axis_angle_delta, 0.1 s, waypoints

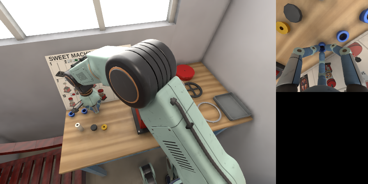R 460 317 32, 0 0 -100, 97 26 0, 16, tips 0 -15 145, 15 9 146, -13 7 146. Base. Camera 63 189 619, 59 -17 -79, -28 -96 0

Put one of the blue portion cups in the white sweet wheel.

position: 0.0 0.0 -0.1; rotation: 0.31 -0.58 -0.75 0.7; gripper: 0.1; thumb: 0.0 0.6 -0.3; index: -0.9 -0.5 -0.5; middle: 1.0 -0.5 -0.5
base: 0.1 -0.1 0.0
